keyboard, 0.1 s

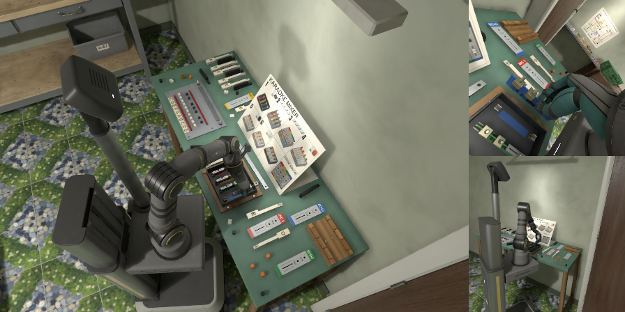R 45 1129 525, -1 100 6, 43 6 -90, 5, tips 13 31 104, 20 49 105, 5 49 105. Base. Camera 1247, 1 86 51, 100 -1 0

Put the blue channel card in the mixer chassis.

> a5 f11 w2 x5
